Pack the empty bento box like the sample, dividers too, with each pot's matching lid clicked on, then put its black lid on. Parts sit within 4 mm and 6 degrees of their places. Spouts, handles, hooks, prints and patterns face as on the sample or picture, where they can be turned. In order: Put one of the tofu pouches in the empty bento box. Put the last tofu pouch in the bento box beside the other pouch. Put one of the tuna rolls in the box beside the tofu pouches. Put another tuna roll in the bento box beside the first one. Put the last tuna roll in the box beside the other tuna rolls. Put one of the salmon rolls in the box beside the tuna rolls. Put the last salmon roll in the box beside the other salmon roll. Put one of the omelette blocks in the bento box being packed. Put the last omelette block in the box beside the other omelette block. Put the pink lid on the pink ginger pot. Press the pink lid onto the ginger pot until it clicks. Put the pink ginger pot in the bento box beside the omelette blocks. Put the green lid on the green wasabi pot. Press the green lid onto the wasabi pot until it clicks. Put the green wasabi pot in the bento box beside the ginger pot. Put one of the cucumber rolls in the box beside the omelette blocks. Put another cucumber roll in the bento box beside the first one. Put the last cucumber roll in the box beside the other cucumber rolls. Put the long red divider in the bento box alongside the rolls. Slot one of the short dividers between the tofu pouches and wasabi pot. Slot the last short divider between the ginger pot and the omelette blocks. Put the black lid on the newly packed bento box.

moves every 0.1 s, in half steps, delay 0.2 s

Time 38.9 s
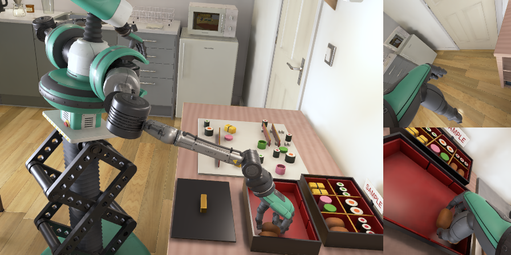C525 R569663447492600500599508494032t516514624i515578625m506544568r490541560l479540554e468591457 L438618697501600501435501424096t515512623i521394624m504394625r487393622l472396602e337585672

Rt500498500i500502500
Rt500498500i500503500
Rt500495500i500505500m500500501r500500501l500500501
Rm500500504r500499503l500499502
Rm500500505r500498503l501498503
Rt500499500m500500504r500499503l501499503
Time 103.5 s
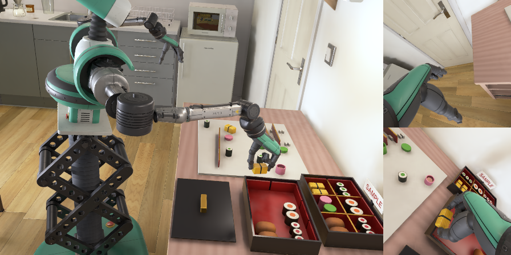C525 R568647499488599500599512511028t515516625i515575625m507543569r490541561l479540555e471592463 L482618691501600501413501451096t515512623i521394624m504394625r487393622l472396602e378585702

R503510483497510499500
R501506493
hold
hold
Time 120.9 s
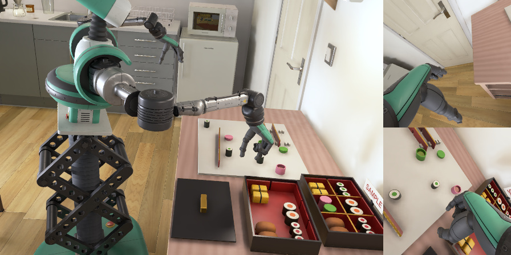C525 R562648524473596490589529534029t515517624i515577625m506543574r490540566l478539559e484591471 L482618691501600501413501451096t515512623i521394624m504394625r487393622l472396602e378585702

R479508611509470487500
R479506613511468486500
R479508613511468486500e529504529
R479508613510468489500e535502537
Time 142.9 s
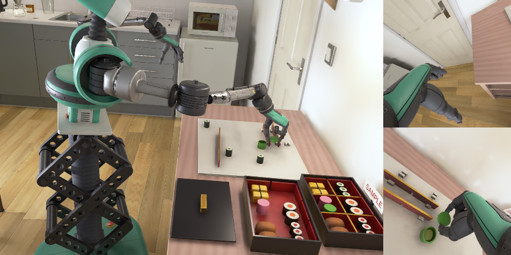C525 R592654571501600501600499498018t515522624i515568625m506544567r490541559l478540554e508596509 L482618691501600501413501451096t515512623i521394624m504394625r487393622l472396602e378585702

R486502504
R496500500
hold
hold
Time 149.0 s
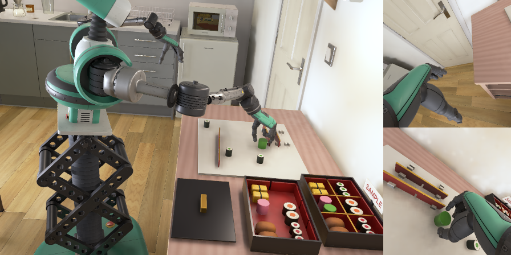C525 R584659574501600500600499490029t515517624i515577625m506544574r490541565l479539559e508596508 L482618691501600501413501451096t515512623i521394624m504394625r487393622l472396602e378585702

Rt500505500i500495500
Rt500504500i500495500
Rt500504500i500495500
Rt500502499i500497499
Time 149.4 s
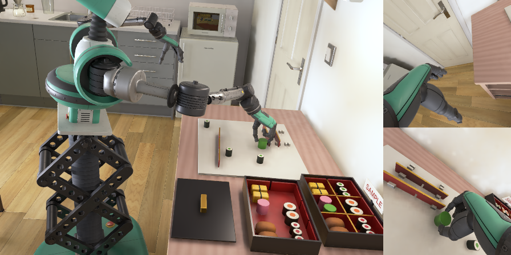C525 R584659574501600500600499490020t515522625i515571626m506543574r490541565l479539559e508596508 L482618691501600501413501451096t515512623i521394624m504394625r487393622l472396602e378585702

Rt500506498i500494498m500500498r500500499l500500499
R500498500t501509498i501491498m500500497r500500497l500500497
R500490500m500500497l501500497
R500480500m500500497r500500497
R499476498m500500497r500500497l501501498
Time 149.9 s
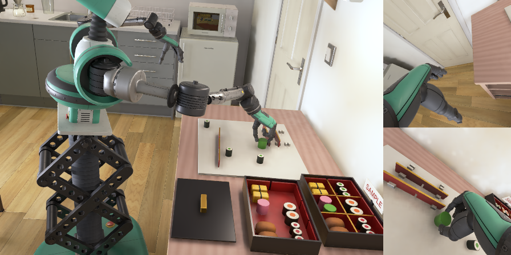C525 R584659574501600500600499490018t515523624i515569625m506544572r490541564l479539558e508596508 L482618691501600501413501451096t515512623i521394624m504394625r487393622l472396602e378585702

R500476500m500500497l500500498
R500484500m500500497r500500497l500500498
Rm500500497l500500498
Rm500500497r500501497l500501498
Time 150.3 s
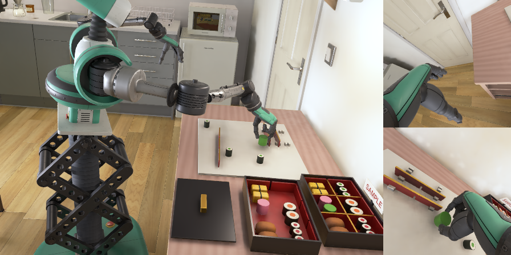C525 R584654574501600500600499490018t515524624i515569625m507544569r490541561l479540555e508595508 L482618691501600501413501451096t515512623i521394624m504394625r487393622l472396602e378585702

hold
R500498500m500501498l500501498
R499484498m500501498r499501499
R498470492500498500500
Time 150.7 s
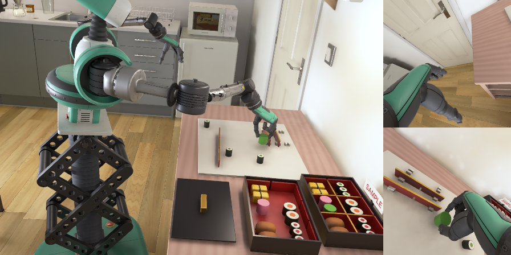C525 R584654574501600500600499490018t515524624i515569625m507544565r490541557l478541552e508594508 L482618691501600501413501451096t515512623i521394624m504394625r487393622l472396602e378585702

R492474459500492500500
R487484424500486500500r500501499l500501500
R484490399500484500500e455492406
R483492391501482502500e449490409
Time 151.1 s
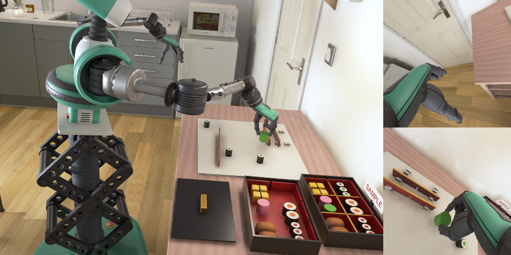C525 R583649569501600500600499494018t515524624i515569625m507545563r490542556l478541551e507593504 L482618691501600501413501451096t515512623i521394624m504394625r487393622l472396602e378585702

R480492390501480502500e442492412
R480494390500480500500
R483490391500480500500
R481494392501482502500
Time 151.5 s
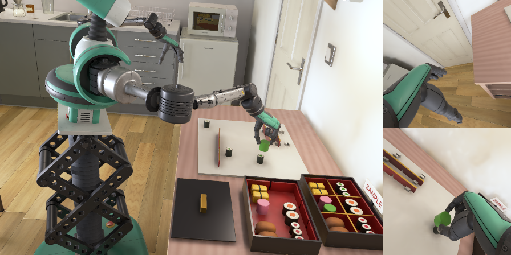C525 R580648546501600501600499508018t515524624i515569625m507545563r490543556l478542551e497592485 L482618691501600501413501451096t515512623i521394624m504394625r487393622l472396602e378585702

R481492392501482502500
R482492389500480500500
R482492389500480500500
R483492391500482500500
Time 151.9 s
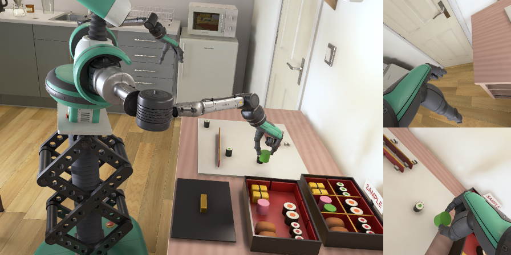C525 R576646524500600501598499521018t515524624i515569625m507545563r490543556l478542551e484591471 L482618691501600501413501451096t515512623i521394624m504394625r487393622l472396602e378585702

R481492392500482500500
R481492392500480500500
R481492392500480500500
R483492391500480500500
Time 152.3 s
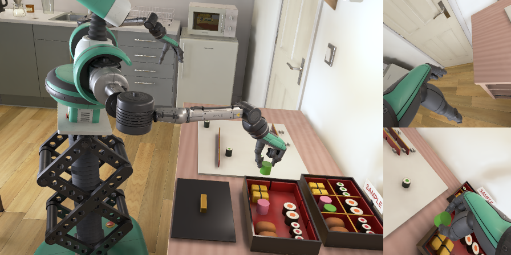C525 R572645501501600501594499534018t515524624i515569625m507545563r490543556l478542551e472591463 L482618691501600501413501451096t515512623i521394624m504394625r487393622l472396602e378585702

R482492389498480501500
R481492392498480501500
R482496398500482500500
R485500410500484500500
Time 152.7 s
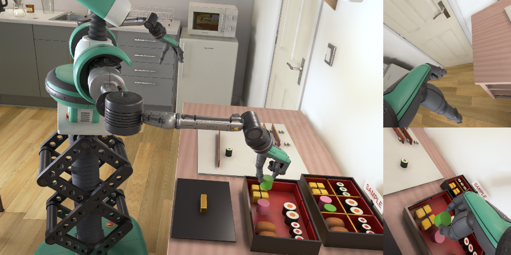C525 R569643477501600501588499547018t515524624i515569625m507545563r490543556l478542551e465590460 L482618691501600501413501451096t515512623i521394624m504394625r487393622l472396602e378585702

R490508436500488500500
R495514465498492501500t500508498
R498512486
hold
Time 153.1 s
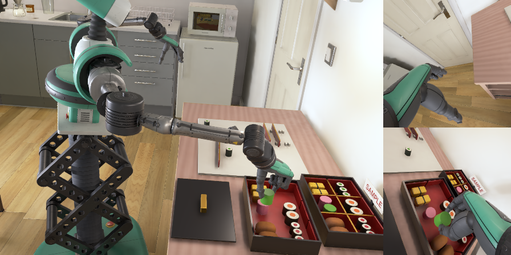C525 R566644461501600502583498556018t515524624i515569625m507545563r490543556l478542551e466591461 L482618691501600501413501451096t515512623i521394624m504394625r487393622l472396602e378585702

hold
hold
hold
R500518500
R500538500503500501500
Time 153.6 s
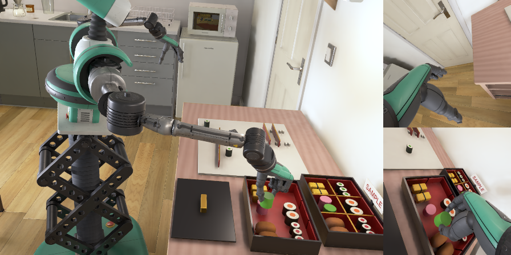C525 R566645460501600501583499556018t515524624i515569625m507545563r490543556l478542551e466591461 L482618691501600501413501451096t515512623i521394624m504394625r487393622l472396602e378585702

R500556500
R502560499
R500548500
R499530498
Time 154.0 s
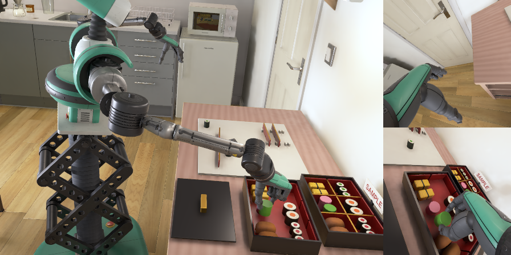C525 R566654460500600502583499556018t515524624i515569625m507545563r490543556l478542551e468591461 L482618691501600501413501451096t515512623i521394624m504394625r487393622l472396602e378585702

R500514500
hold
hold
hold
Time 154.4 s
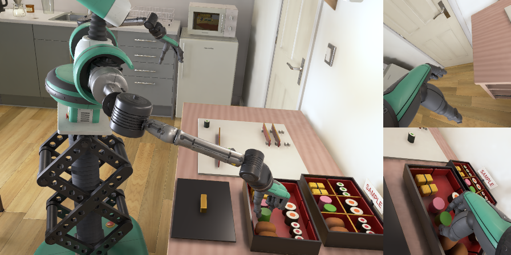C525 R566659460501600502583499556018t515523624i515569625m507545563r490543556l478542551e469592462 L482618691501600501413501451096t515512623i521394624m504394625r487393622l472396602e378585702

Rt501506500i501494499
Rt500502500i500498500
Rt500499500i500501500
Ri500501500
Rt500498500i500502500
Rt500498500i500502500
Rt500498500i500502500
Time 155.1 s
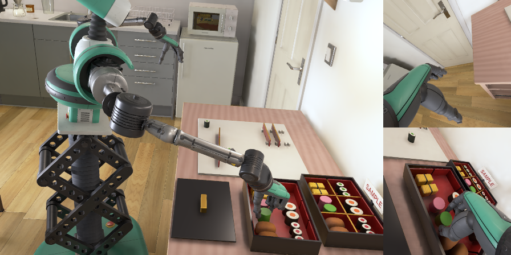C525 R566659460500600502583499556021t514522624i515570625m507545563r490543556l478542551e469593462 L482618691501600501413501451096t515512623i521394624m504394625r487393622l472396602e378585702

Ri500503500m500499504r500498502l500499501
Rm500500506r500498506l501498505
Rm500500506r500500505l500499503
R500496500m500500506r500500503l501499505
R500482500m500499505r500500502l501499504
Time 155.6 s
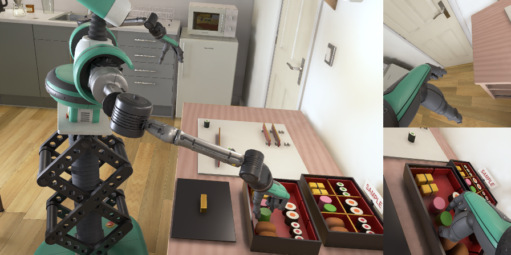C525 R566659460500600502583499556024t514520624i515574625m507544567r490541559l478541553e469593462 L482618691501600501413501451096t515512623i521394624m504394625r487393622l472396602e378585702

R498464505r500500502
R493448528500496500500r500500502
R489444553500494500500m500500501r500500502l500500501
R486464584500490500500r500500502
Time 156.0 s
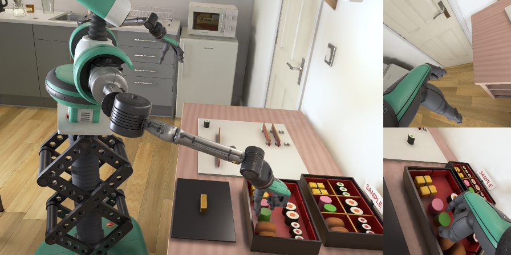C525 R566656460500600502583499556024t514520624i515574625m507543573r490541563l479539558e468592462 L482618691501600501413501451096t515512623i521394624m504394625r487393622l472396602e378585702

R482490603500488500500
R478506614500488500500r500499501
R478506616500488500500r500499501
R478506616500488500500
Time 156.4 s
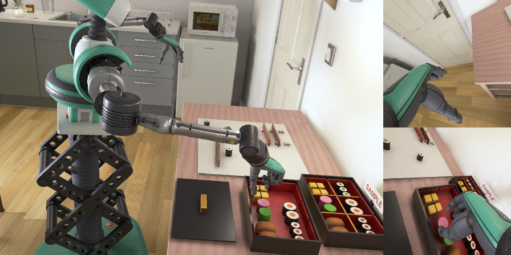C525 R563649476500600501579499562024t514520624i515574625m507543574r490541565l478539559e463590460 L482618691501600501413501451096t515512623i521394624m504394625r487393622l472396602e378585702

R479506613500488500500
R479506613502488499500
R480504615502488499500
R478506614500486500500
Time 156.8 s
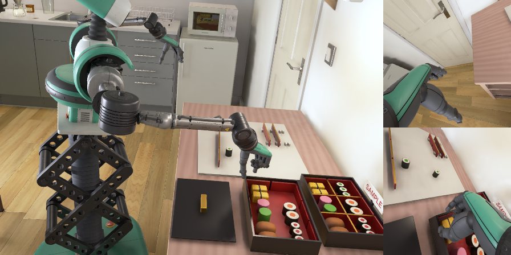C525 R559650500500600501573499568024t514520624i515574625m507543574r490540566l479539559e463590459 L482618691501600501413501451096t515512623i521394624m504394625r487393622l472396602e378585702

R479506613500486500500
R479506613500488500500
R479506613500488500500
R480504609500488500500
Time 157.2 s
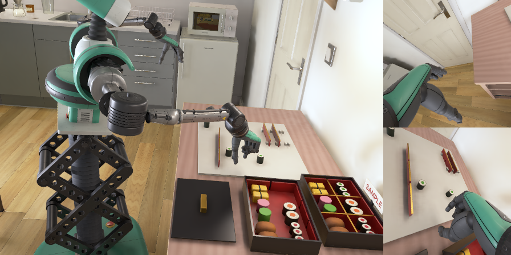C525 R554651524501600501566499575024t514520624i515574625m507543574r490540566l479539559e468591462 L482618691501600501413501451096t515512623i521394624m504394625r487393622l472396602e378585702

R481504597502490499500e545504526
R485504573502492499500
R492500545
R495502522500498500500
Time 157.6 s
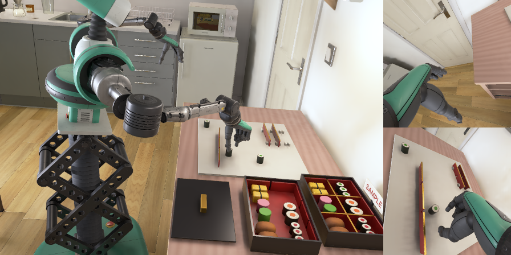C525 R549653547500600501560499580024t514520624i515574625m507543574r490540566l479539559e478594467 L482618691501600501413501451096t515512623i521394624m504394625r487393622l472396602e378585702

hold
hold
R500498500
R500502500t501502500i500498500
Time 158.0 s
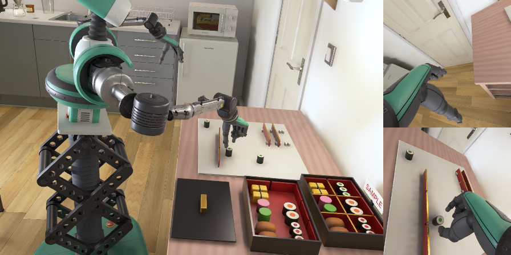C525 R548653553501600501558499581024t514520624i515574625m507543574r490540566l479539559e481594469 L482618691501600501413501451096t515512623i521394624m504394625r487393622l472396602e378585702

R500516500t501503500i501496499
R500532500t500501500i500498500
R500538500t500503500i500497500
R500534500t500500501i499500500
R500518500
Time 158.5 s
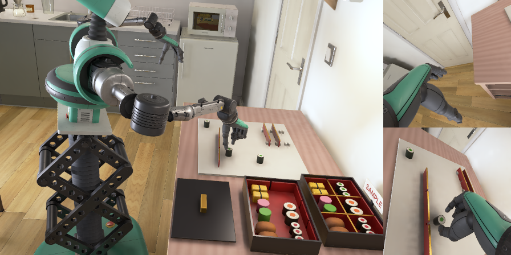C525 R548656553501600501558499581021t515522624i516572625m507543574r490540566l479539559e481594469 L482618691501600501413501451096t515512623i521394624m504394625r487393622l472396602e378585702

R499506498t500499500i500501500
hold
hold
Rt500504500i500498500
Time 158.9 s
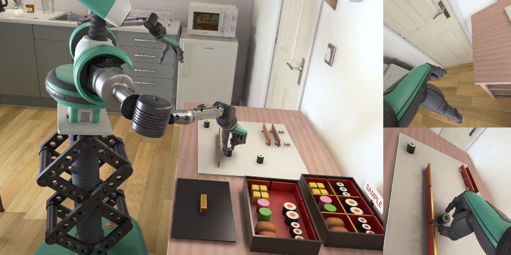C525 R548661553501600501558499581021t515522625i515572625m507543574r490540566l479539559e482595470 L482618691501600501413501451096t515512623i521394624m504394625r487393622l472396602e378585702

Rt500505500i500496500
Rt500505500i500496500
Rt500504500i500496500
Rt500504500i500496500
Rt500504500i500496500
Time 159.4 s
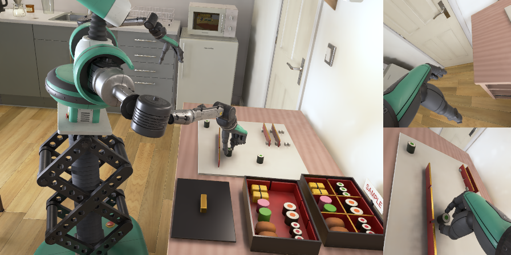C525 R548661553501600501558499581015t515526624i515569625m507543574r490540566l479539559e481595470 L482618691501600501413501451096t515512623i521394624m504394625r487393622l472396602e378585702

Rt500504500i500495500
Rt500503499i500497499m500500499r500500499
R500498500t500503499i500496499m500500497r500500497l500500498
R500484500t500506499i500494499
R502468499m500500497r500500497l501500497
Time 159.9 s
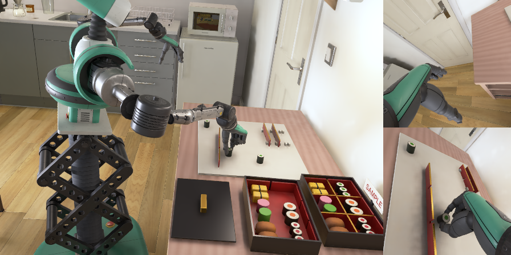C525 R548661553501600501558499581010t515529625i515565625m507543574r490540565l479539559e481595470 L482618691501600501413501451096t515512623i521394624m504394625r487393622l472396602e378585702

R510450484500506500500i501495499m500500497r500501498
R522442466501514502500
R537454441501524502500
R548478423500532500500
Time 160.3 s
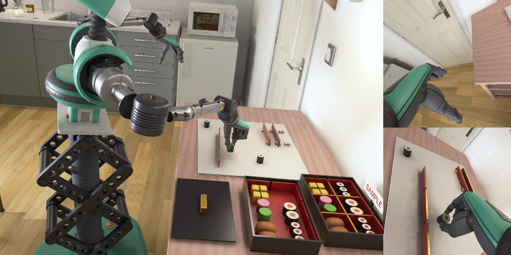C525 R550653551501600501561499580009t515530625i515564626m507544569r490540562l479540556e480594469 L482618691501600501413501451096t515512623i521394624m504394625r487393622l472396602e378585702

R555492415500536500500
R557496414500536500500
R555496415498536501500
R555496413497538499500
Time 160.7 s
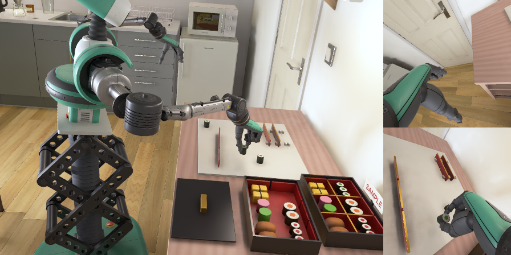C525 R560648535500600502577499564009t515530625i515564626m507543569r490541562l479540556e477593466 L482618691501600501413501451096t515512623i521394624m504394625r487393622l472396602e378585702

R555496413499538498500
R555496413499536498500
R555494415500536500500
R556496417500536500500
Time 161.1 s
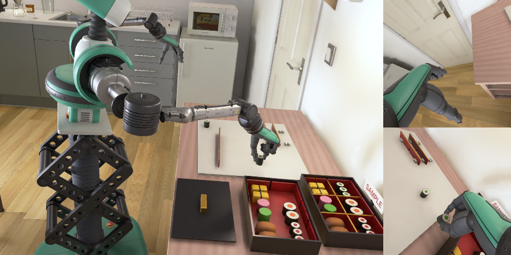C525 R572648517501600501591499541008t515530625i515564626m507543569r490541562l479540556e476593466 L482618691501600501413501451096t515512623i521394624m504394625r487393622l472396602e378585702

R552496421497532499500e518498511
R545496431497530499500e521492512
R534494449499522498500e516496510
R522498466500514500500
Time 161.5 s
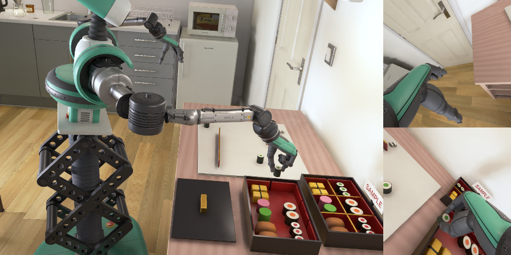C525 R583647500500600501598499517008t515530625i515564626m507543569r490541562l479540556e479593468 L482618691501600501413501451096t515512623i521394624m504394625r487393622l472396602e378585702

R510500482
R503498497499502498500
hold
hold
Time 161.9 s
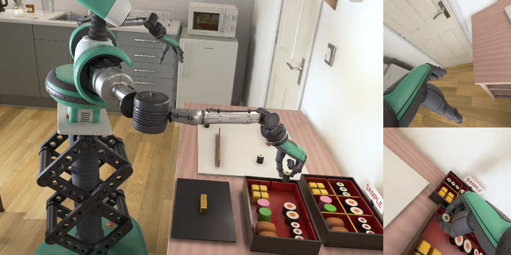C525 R588647493500600501600500508008t515530625i515564626m507543569r490541562l479540556e481592469 L482618691501600501413501451096t515512623i521394624m504394625r487393622l472396602e378585702

R500500500
Rt501505499m500500499r500501499l500501499
R500510500
R500526500501500502500
R500546500503500503500
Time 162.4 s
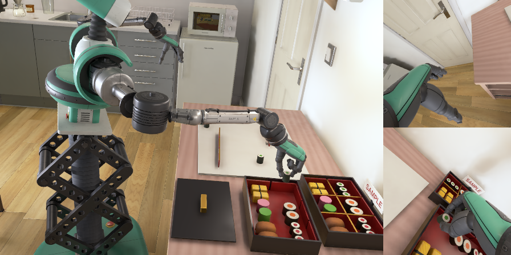C525 R588647493501600501600499508008t515530625i515564626m507544569r490541561l479540555e481592469 L482618691501600501413501451096t515512623i521394624m504394625r487393622l472396602e378585702

R500558500
R500556500
R500538500
R500520500
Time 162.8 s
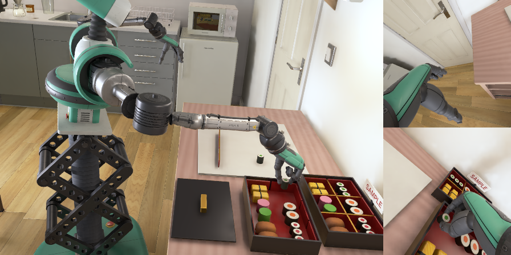C525 R588655493500600502600500508008t515530625i515564626m507544568r490542561l479541555e482594470 L482618691501600501413501451096t515512623i521394624m504394625r487393622l472396602e378585702

hold
R498502501
hold
hold
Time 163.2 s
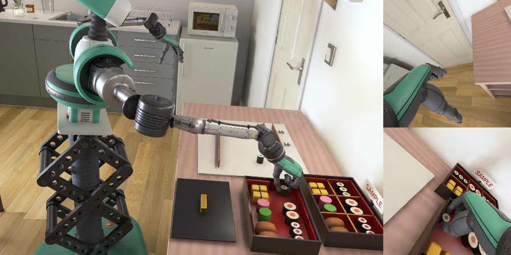C525 R588660494500600502600500508008t515530625i515564626m507544568r490542561l479541555e483595471 L482618691501600501413501451096t515512623i521394624m504394625r487393622l472396602e378585702

Rt501502499i500498499
Rt500499500i500500501
Ri500501500
Rt500498500i500501500
Rt500498500i500502499
Rt500497500i500503500
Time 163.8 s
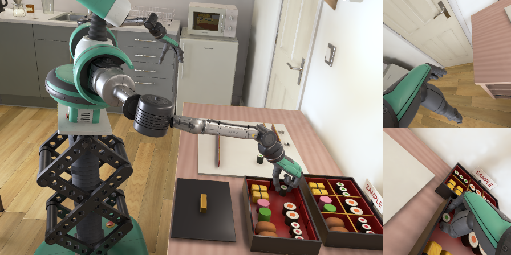C525 R588661494500600502600500508010t515529625i515565626m507543568r490542561l479541555e483595471 L482618691501600501413501451096t515512623i521394624m504394625r487393622l472396602e378585702

Rt500496500i500504500m500500502r500500502l500500502
Ri500502500m500499503r500499503
Rm500499503r500498503
Rm499500504r500499503l500500502
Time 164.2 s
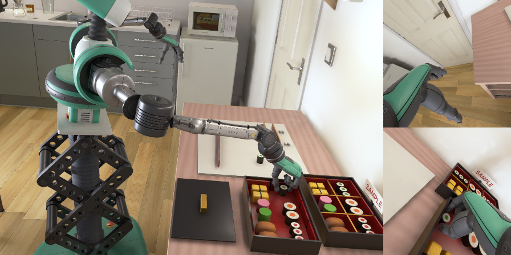C525 R588661494500600502600500508016t515525625i515569626m507543569r490541562l479540556e483596471 L482618691501600501413501451096t515512623i521394624m504394625r487393622l472396602e378585702

R500490500m499500502
R500476500m500501502
R497454508l500499501
R489434523500502500500
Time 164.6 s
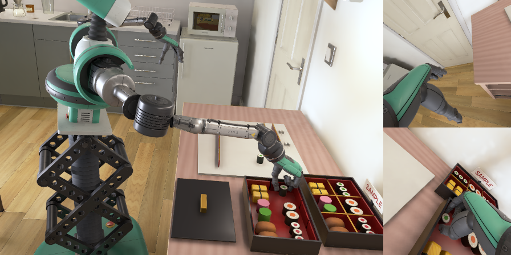C525 R588659494500600502600500508017t515524625i515569626m506543573r490540565l478540558e483595471 L482618691501600501413501451096t515512623i521394624m504394625r487393622l472396602e378585702

R476438548
R462464575500504500500l501499501
R455488593498504501500
R453502599498504501500
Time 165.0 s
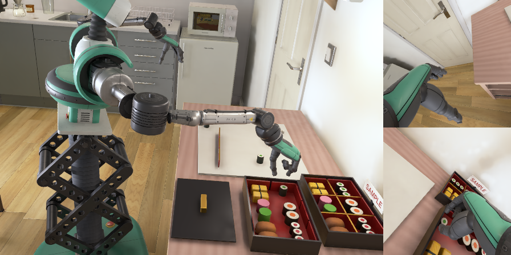C525 R584648501500600502600500507017t515524625i515569626m507543574r490540566l478539559e481593469 L482618691501600501413501451096t515512623i521394624m504394625r487393622l472396602e378585702

R454506601500504500500
R452504601500504500500e513500509
R452504601500504500500e519494513
R452504601501504502500e527498521
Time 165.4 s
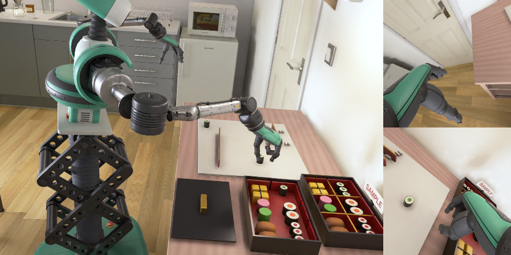C525 R574648521500600501600500504017t515524625i515569626m507543574r490540566l479539560e480593469 L482618691501600501413501451096t515512623i521394624m504394625r487393622l472396602e378585702

R453504599501504502500
R453504599500504500500
R453506599500504500500
R452504601500504500500
